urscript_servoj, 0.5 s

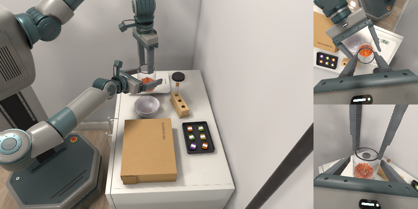R joints 71 -15 -90 84 -123 23 15, 424 487 143, -5 94 -34, 100 5 0, 118. L joints -8 119 3 123 112 -70 105, 422 474 202, 0 0 -100, -96 29 0, 65. Torso joints 649. Camera 988 -70 765, -48 51 -71, 74 68 0
servoj([1.2359, -0.2643, -1.5789, 1.4634, -2.1490, 0.4043, 0.2614]) # right
rq_move(19) # right
servoj([-0.1355, 2.0749, 0.0494, 2.1463, 1.9513, -1.2269, 1.8307]) # left
rq_move(126) # left
set_torso([0.649])

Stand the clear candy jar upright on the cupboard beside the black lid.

servoj([1.2108, -0.1436, -1.5497, 1.6199, -2.1961, 0.4520, 0.2870]) # right
servoj([-0.0811, 2.0417, 0.0018, 2.0483, 1.9584, -1.2890, 1.7163]) # left
rq_move(145) # left
